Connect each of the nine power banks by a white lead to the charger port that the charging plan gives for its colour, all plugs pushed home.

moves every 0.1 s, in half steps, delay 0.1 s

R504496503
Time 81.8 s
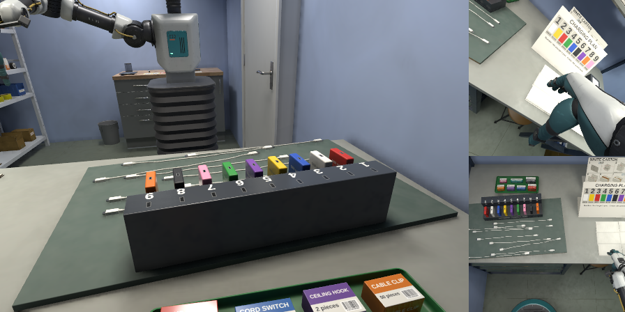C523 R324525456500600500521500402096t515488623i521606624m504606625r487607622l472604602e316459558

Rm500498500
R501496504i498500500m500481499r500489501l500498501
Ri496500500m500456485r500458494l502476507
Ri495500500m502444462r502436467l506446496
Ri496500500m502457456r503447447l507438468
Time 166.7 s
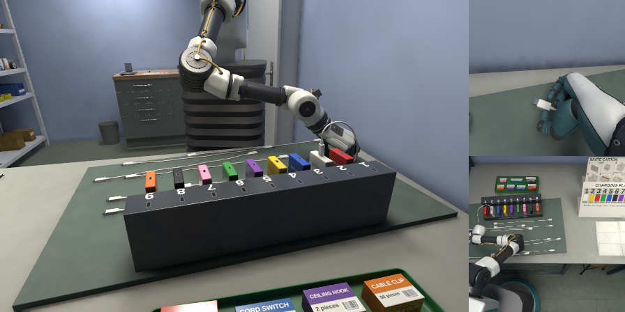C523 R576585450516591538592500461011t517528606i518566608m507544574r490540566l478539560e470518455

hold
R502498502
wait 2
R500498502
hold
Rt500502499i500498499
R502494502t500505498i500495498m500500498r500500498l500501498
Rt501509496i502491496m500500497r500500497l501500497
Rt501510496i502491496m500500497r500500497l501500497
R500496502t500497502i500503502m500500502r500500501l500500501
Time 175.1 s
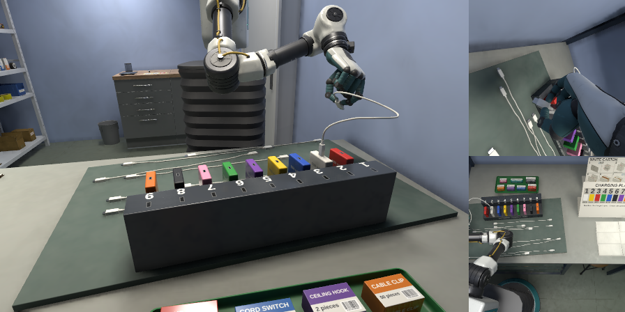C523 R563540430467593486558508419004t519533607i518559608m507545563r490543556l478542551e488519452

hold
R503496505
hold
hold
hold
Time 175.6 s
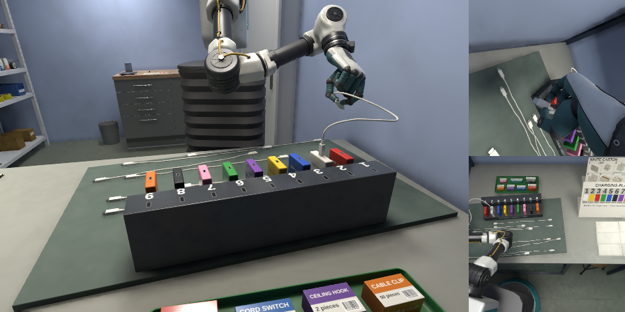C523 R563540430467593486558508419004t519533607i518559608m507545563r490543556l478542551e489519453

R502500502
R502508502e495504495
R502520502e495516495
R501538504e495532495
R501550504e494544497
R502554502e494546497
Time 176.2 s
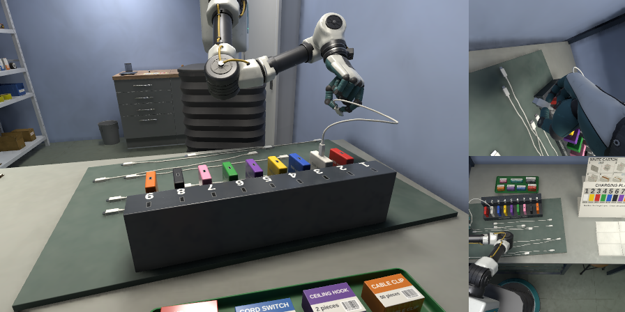C523 R563548430467593486558508419004t519533607i518559608m507545563r490543556l478542551e488526453

R504542503e496534489
R502538502e497530485
R501540504e495530485
R502540502e495528485
R502538502e495522483
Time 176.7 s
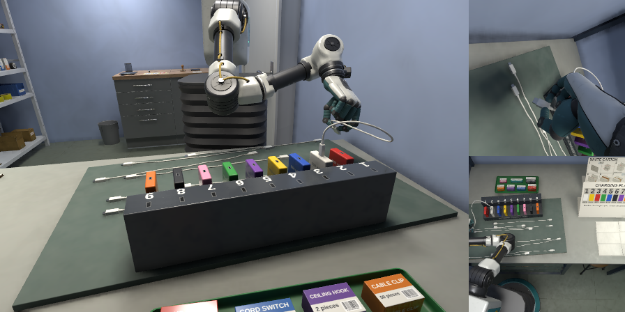C523 R563559430467593486558508419004t519533607i518559608m507545563r490543556l478542551e488535451

R502536502e494516479
R502526502e492500466
Rt501524484e494484466
hold
R501494504
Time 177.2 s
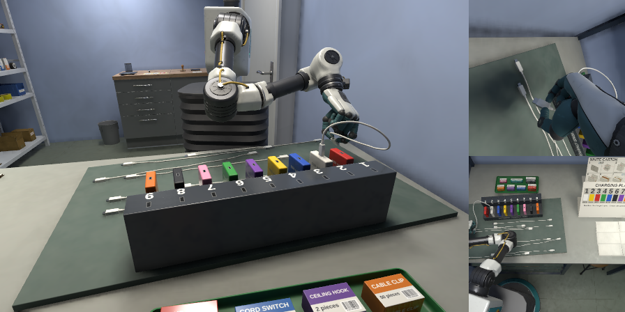C523 R563565430468593485558508419004t519533607i518559608m507545563r490543556l478542551e487536445

hold
hold
hold
hold
R505496483505498507500
R507490463511496516500
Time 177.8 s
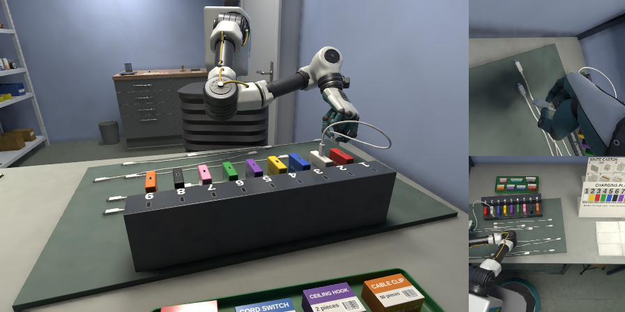C523 R563565430467593486558508419004t518533607i518559608m507545563r490543556l478542551e487535445

R509478443518496524500
R507466430528494526500
R504450425535494521500
R498434424538494515500
R496428424531498506500
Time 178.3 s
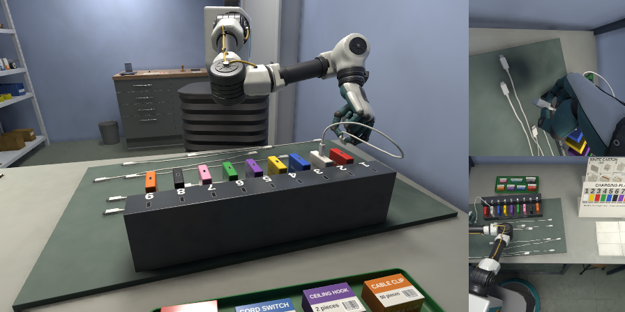C523 R564557414450587504558536427004t518533607i518559608m507545563r490543556l478542551e494519437

R495432420519502497500
R492446411495512493500
R489460404475520491500
R485470408462524495500
R478472408456524498500
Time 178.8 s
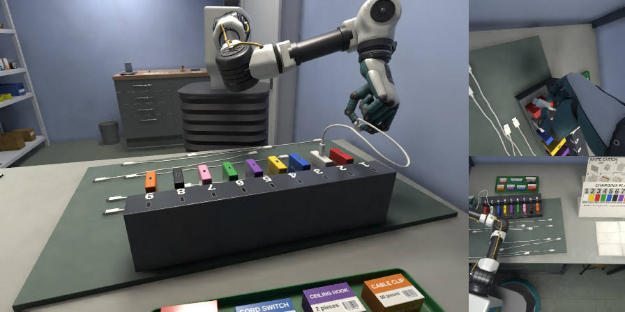C523 R562544392454588510552536423004t518533607i518559608m507545563r490543556l478542551e500515436

R473470416455526502500
R470470421455526504500
R470482431456524506500
R472498442462520509500
R483518462474512507500
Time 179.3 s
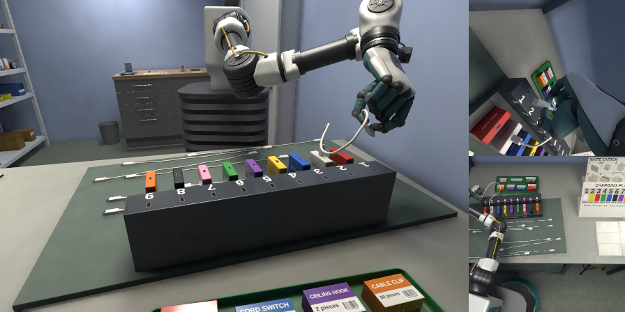C523 R555538371451587488533506406004t518533607i518559608m507545563r490543556l478542551e505521439

R493534482487506506500
R499534496495502503500
R500528500
hold
R498504502
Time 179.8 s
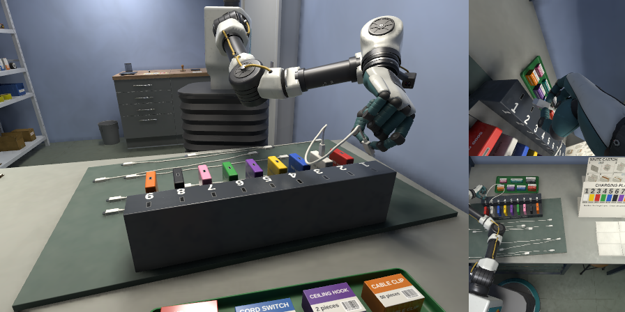C523 R554546366448584484529500404004t518533607i518559608m507545563r490543556l478542551e507526441

hold
hold
R499496504
hold
R499496504500500502500
R502496502497500507500
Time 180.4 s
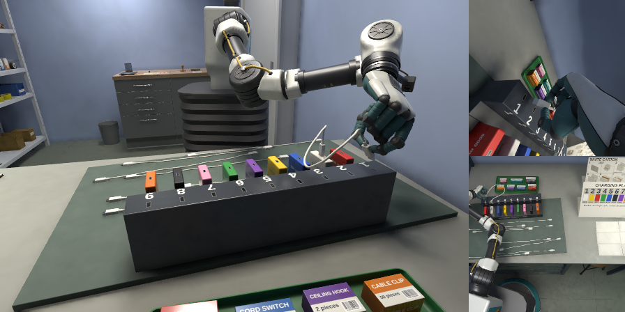C523 R554546366448584484529500404004t518533607i518559608m507545563r490543556l478542551e508526441

R506498503495500515500
R509500504494500523500
R511498504492500531500
R513498505491500535500
R515500505489500537500
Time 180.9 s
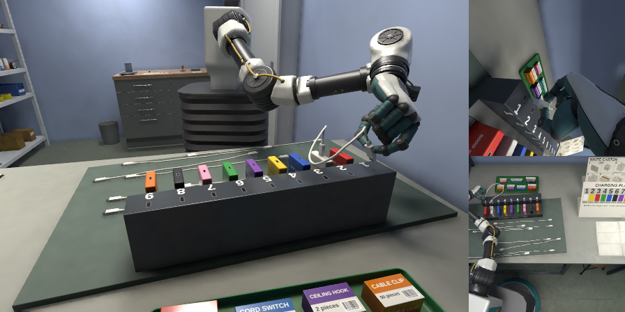C523 R555546366433572481529501404004t518533607i518559608m507545563r490543556l478542551e522531448

R515500505489500539500
R511502504489498537500
R509506506492498531500
R505510505494500523500
R503510505495500515500
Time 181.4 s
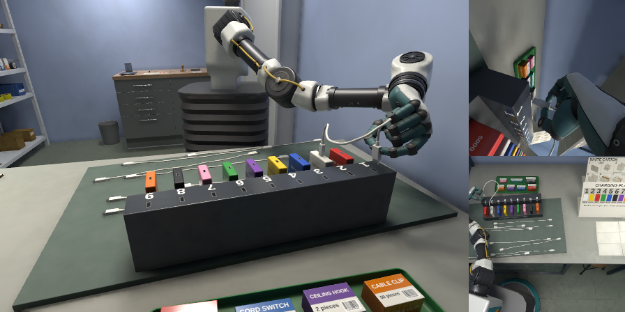C523 R558547366415548476529502404004t518533607i518559608m507545563r490543556l478542551e535531455

R501506504496498509500
R497500504
hold
hold
Rt500524484i505476482
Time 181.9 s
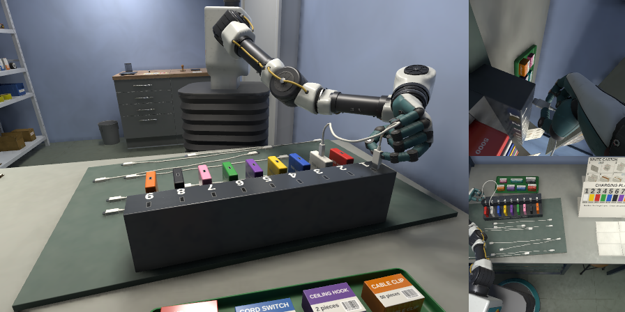C523 R559548366413542474529502404004t518533607i518559608m507545563r490543556l478542551e536531456

hold
hold
hold
R493494503
R491494502
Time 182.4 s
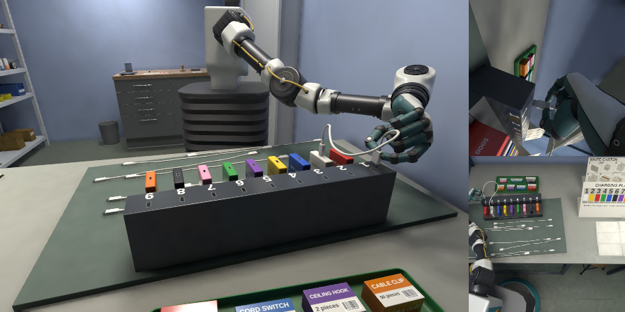C523 R559548366413542474529502404003t515534607i519559609m507545563r490543556l478542551e536531456

hold
hold
hold
Rt505523485i505476480
hold
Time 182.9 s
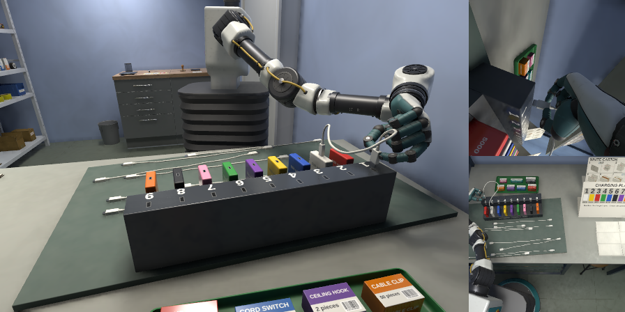C523 R558548366413542474529502404003t515534607i519559609m507545563r490543556l478542551e535532456

hold
hold
hold
hold
hold
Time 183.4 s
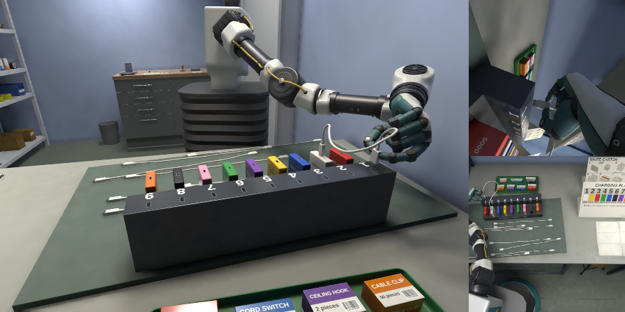C523 R558548366413542474529502404004t516533607i518559609m507545563r490543556l478542551e535532456

hold
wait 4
R500496502496502499500
R502498502492502499500
R502498502
hold
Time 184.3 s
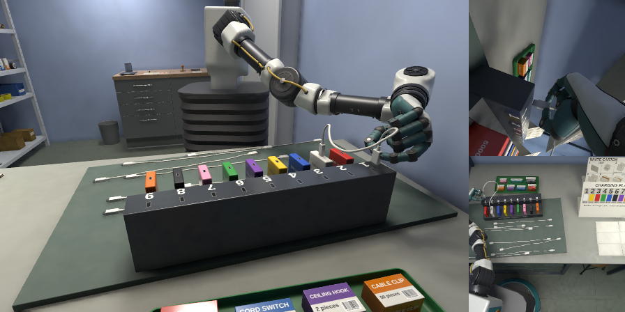C523 R559549366413541474528499404004t516533607i518559609m507545563r490543556l478542551e536531457

R497498504
R497500504
R497502504
hold
R497500504
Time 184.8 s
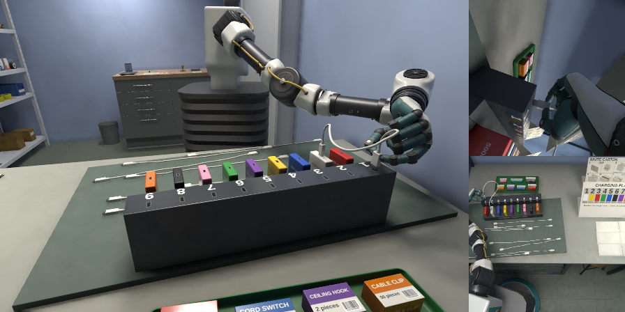C523 R559549366413542474528499404004t516533607i518559609m507545563r490543556l478542551e536532457

hold
R497498504t505524485
hold
hold
hold
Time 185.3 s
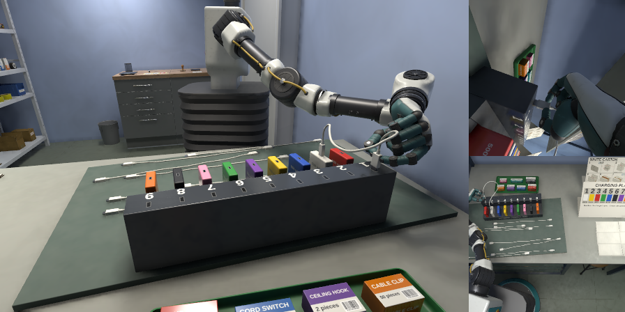C523 R559550366413542474528499404004t516533607i518559609m507545563r490543556l478542551e536532457

hold
R498498502
hold
R497498504
hold
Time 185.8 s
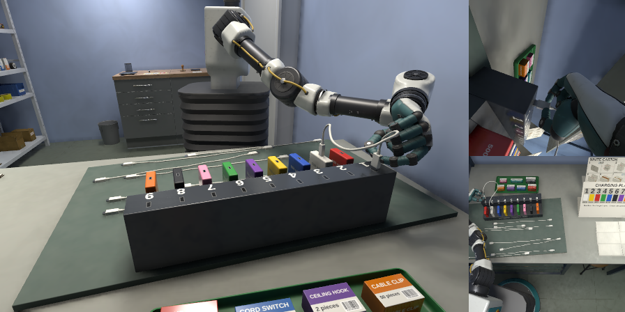C523 R559550366413542474528499404004t516533607i518559609m507545563r490543556l478542551e537531457

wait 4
R497498504
R497500504
hold
hold
R498500502
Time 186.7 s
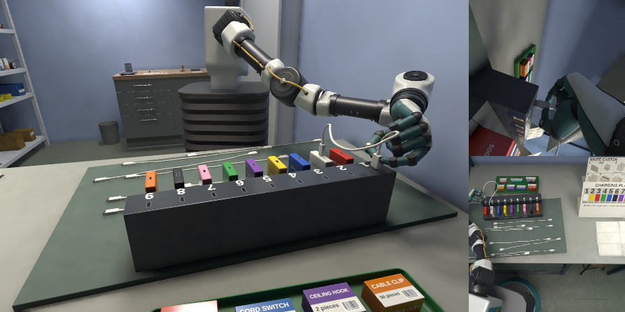C523 R559550366413542474528499404004t516533607i518559609m507545563r490543556l478542551e537532457

hold
R497500504t506524486
hold
hold
hold
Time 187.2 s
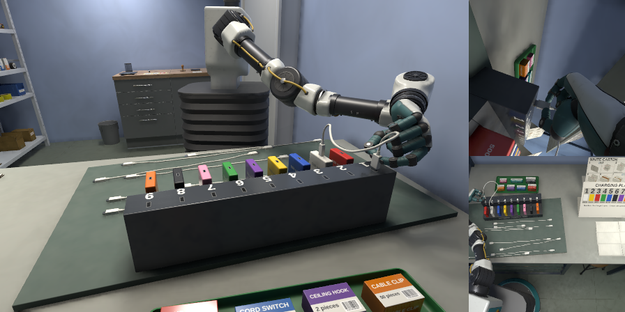C523 R559550366413542474528499404004t517533607i518559609m507545563r490543556l478542551e537531457

hold
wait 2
R498504502
R498506502
R497506504
R497508504
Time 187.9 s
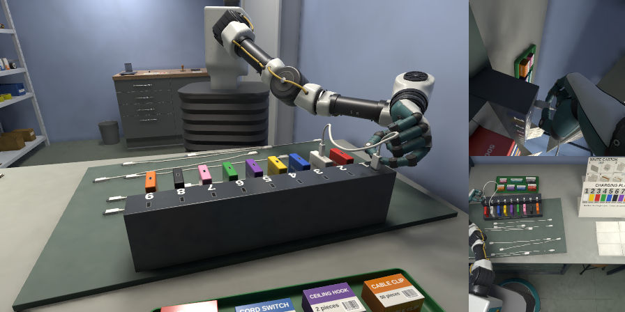C523 R559551366413542474528499404004t516533607i518559609m507545563r490543556l478542551e537531457

hold
hold
R497508504
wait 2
R498496502500500500500
hold
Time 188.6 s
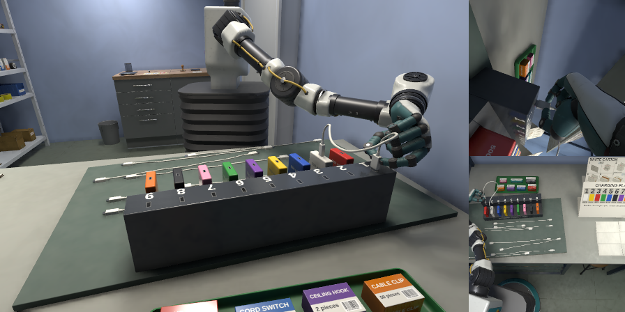C523 R559551366413542474528498404004t516533607i518559609m507545563r490543556l478542551e537531457

Rt505519490i504481486
R497496504t501507497i501493496
Rt500499500i500501500
Rt500496501i500504500
Rt500494501i500506500
